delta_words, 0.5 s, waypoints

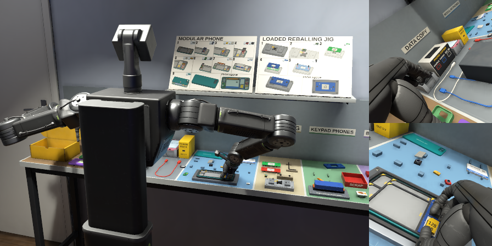R 174 646 1421, -36 93 10, 27 0 96, 12, tips 15 22 90, 15 56 92, 6 37 59, -8 35 50, -18 34 45. L -488 496 1585, 33 94 5, -72 29 -64, 81, tips 13 10 103, 18 -89 104, 3 -89 105, -11 -90 102, -24 -88 86. Base. Camera 667, 0 26 96, 100 0 0

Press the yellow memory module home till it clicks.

R up 7 open 16t498487502i498514501m500500503r500500504l500500503 L right 0 tipaway 0 B500500500
